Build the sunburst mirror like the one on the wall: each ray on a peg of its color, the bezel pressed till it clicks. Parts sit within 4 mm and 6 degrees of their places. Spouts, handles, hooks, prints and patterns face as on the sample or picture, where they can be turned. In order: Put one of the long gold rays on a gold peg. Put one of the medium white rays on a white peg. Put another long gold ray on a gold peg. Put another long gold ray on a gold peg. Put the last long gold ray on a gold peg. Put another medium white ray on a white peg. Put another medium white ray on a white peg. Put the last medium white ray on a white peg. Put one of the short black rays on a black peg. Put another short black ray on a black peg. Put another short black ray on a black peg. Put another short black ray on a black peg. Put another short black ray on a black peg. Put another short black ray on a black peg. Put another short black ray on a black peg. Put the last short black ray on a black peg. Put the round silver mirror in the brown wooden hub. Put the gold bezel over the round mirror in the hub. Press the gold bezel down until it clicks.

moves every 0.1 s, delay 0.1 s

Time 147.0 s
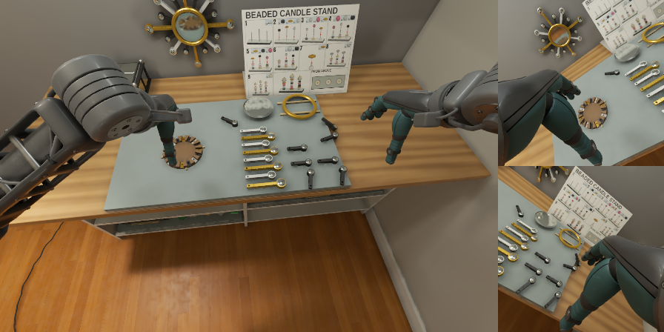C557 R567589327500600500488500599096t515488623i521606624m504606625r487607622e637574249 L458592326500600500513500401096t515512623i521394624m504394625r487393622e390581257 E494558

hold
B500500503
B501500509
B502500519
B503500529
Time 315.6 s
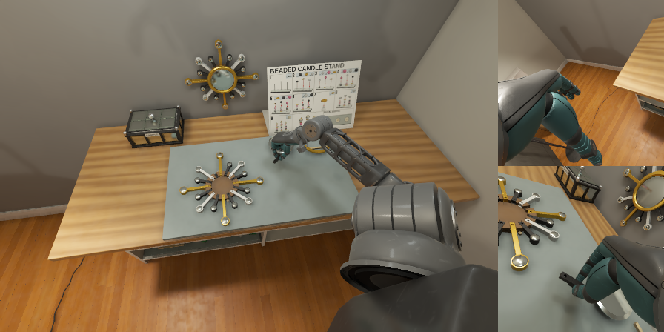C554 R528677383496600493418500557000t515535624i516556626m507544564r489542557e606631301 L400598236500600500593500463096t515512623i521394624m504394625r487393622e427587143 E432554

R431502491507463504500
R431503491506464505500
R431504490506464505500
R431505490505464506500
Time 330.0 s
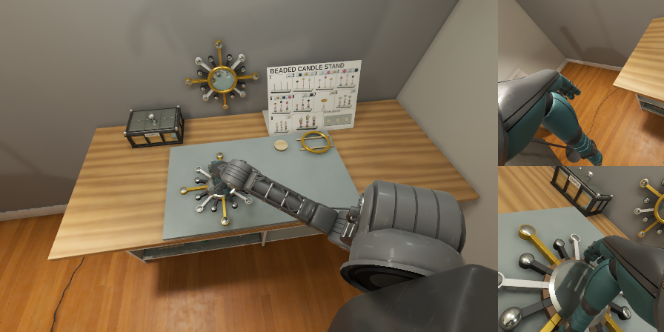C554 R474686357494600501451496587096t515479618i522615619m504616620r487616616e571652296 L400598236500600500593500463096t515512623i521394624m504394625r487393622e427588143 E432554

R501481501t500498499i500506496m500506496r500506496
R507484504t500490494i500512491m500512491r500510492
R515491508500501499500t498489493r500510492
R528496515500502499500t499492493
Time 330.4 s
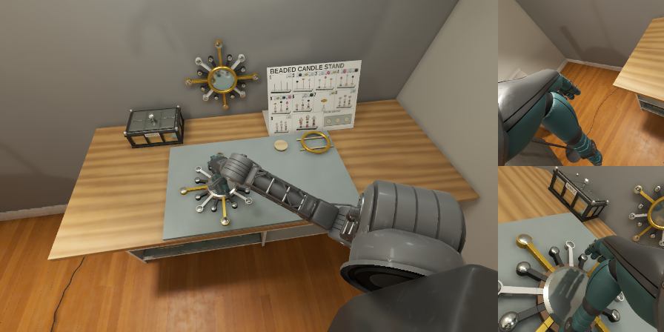C553 R473672365494600501451496587096t515475616i522621615m504622616r487621612e569644305 L397592243500600501593500462096t515512623i521394624m504394625r487393622e423581150 E432554

R539497521500503499500t500496495r500503498
R549497527500504499500t501499498
R554498530500504499500
R555498531500504499500
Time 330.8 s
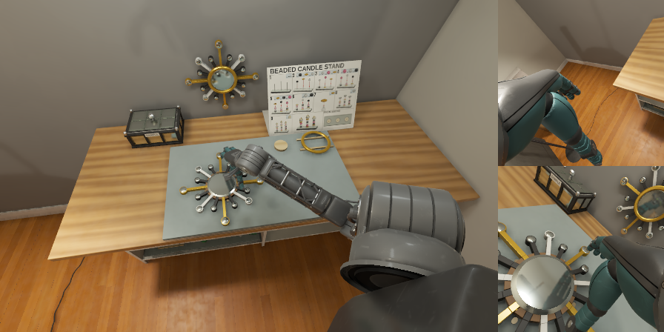C553 R488671372495600502455496589096t515466609i522627610m504627611r487628608e578641305 L397592243500600501593500462096t515512623i521394624m504394625r487393622e423581150 E432554

R556499531500504499500
R556499531500504499500
R556500530500504499500
R556501530500504499500
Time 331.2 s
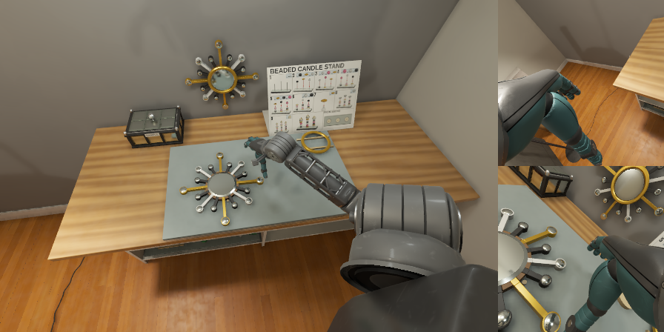C553 R510670385496600502459497591096t515467609i522627610m504628611r487628607e590636303 L397592243500600501593500462096t515512623i521394624m504394625r487393622e423581150 E432554

R556502530500504499500
R556503531500504499500
R556503531500504498500
R556504531500504498500
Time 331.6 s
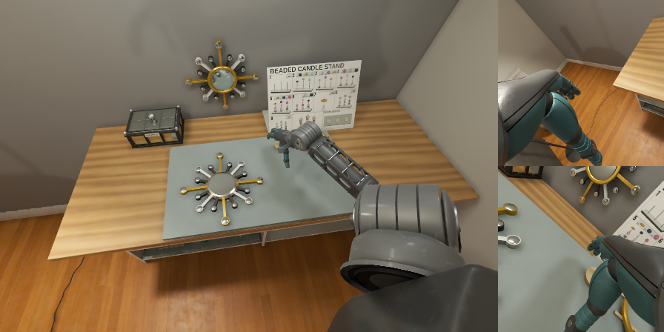C553 R533670397497600501464498593096t515467609i522627610m504628611r487628607e598631302 L397592243500600501593500462096t515512623i521394624m504394625r487393622e423581150 E432554

R556504530500504499500
R556505530500505499500
R555505529500504499500
R549506527501504499500
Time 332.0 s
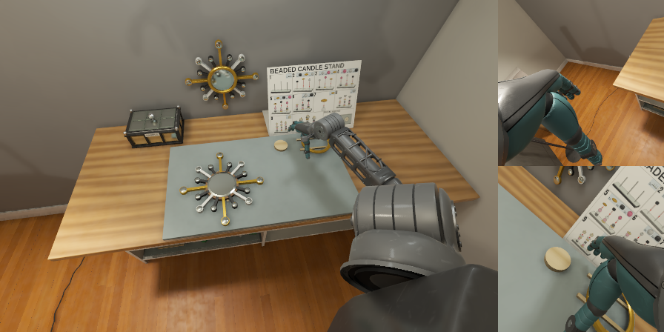C553 R556672409499600501469499595096t515467609i522627610m504628611r487628607e603626304 L397592243500600501593500462096t515512623i521394624m504394625r487393622e423581150 E432554

R541506523501503499500
R529506516500502499500
R519505510500501499500
R509504504500501499500
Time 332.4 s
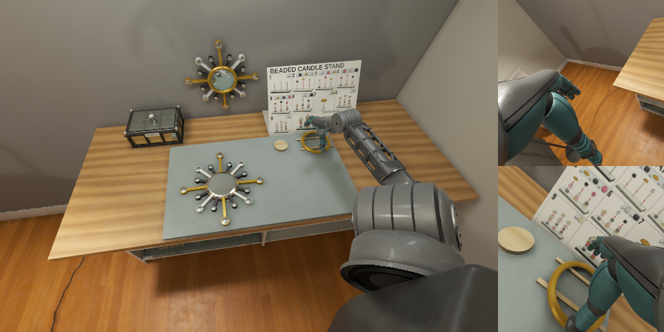C553 R573674418500600501473499596096t515467609i522627610m504628611r487628607e605623307 L397592243500600501593500462096t515512623i521394624m504394625r487393622e423581150 E432554

R503502501
hold
hold
R499504500
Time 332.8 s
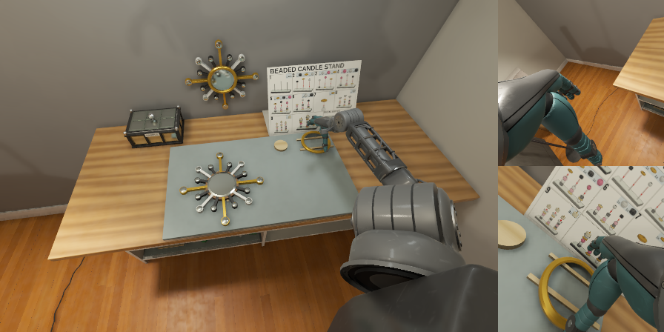C553 R575675419500600501474499597096t515467609i522627610m504628611r487628607e605623308 L397592243500600500593500462096t515512623i521394624m504394625r487393622e423581150 E432554

R498509501
R498512502
R498511502
R499511501
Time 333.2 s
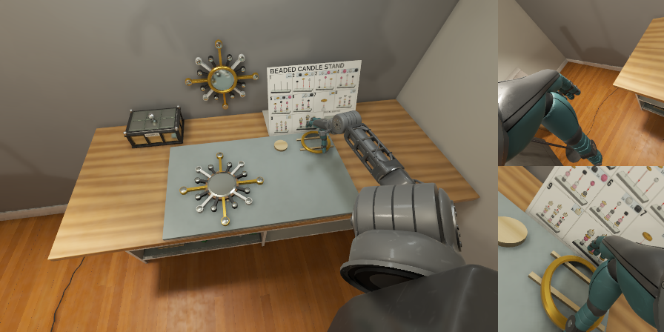C553 R574678420500600501474499597096t515467609i522627610m504628611r487628607e604624309 L397592243500600500593500462096t515512623i521394624m504394625r487393622e423581150 E432554

R499512500
R500510500
R500507500
hold
